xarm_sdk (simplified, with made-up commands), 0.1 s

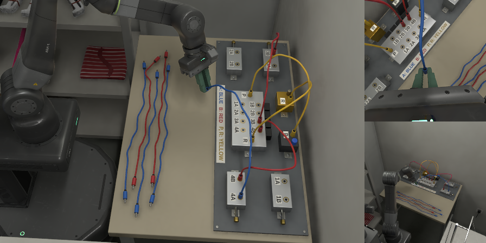R 613 55 903, 26 -27 -93, -72 -69 0, 10. Base. Camera 584 -811 1948, -3 57 -82, 100 5 0
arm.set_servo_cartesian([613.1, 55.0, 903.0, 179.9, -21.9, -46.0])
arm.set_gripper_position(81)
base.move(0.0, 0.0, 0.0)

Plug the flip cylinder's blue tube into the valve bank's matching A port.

arm.set_servo_cartesian([626.6, 37.1, 908.4, 179.9, -30.7, -43.0])
arm.set_gripper_position(0)
base.move(0.0, -0.1, 0.0)
